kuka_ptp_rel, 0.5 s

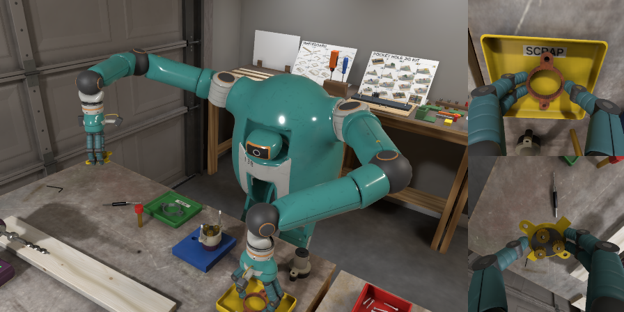R joints 93 89 -76 94 104 -89 -16, 462 -410 171, 0 1 -100, 75 66 1, 50, tips 0 -34 145, 12 33 147, -12 34 146. L joints 92 56 -87 83 -85 74 -46, 538 225 20, 0 0 -100, -2 -100 0, 52, tips 0 35 145, 12 -34 146, -12 -34 146. Torso joints 472. Base. Camera 1101 511 721, -75 -48 -45, -56 83 4

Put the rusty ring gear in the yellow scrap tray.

R: PTP_REL {A1 0.04, A2 0.07, A3 0.03, A4 0.10, A5 0.01, A6 -0.02, A7 0.05}
R: GRIP(35.2)
L: PTP_REL {A1 -0.09, A2 0.31, A3 0.17, A4 0.23, A5 0.13, A6 -0.22, A7 -0.09}
L: GRIP(66.4)
L: SET_thumb({thumb_x 0.0, thumb_y 9.5, thumb_z 0.6})
L: SET_index({index_x 0.0, index_y -9.7, index_z 0.1})
L: SET_middle({middle_x 0.0, middle_y -9.7, middle_z 0.1})
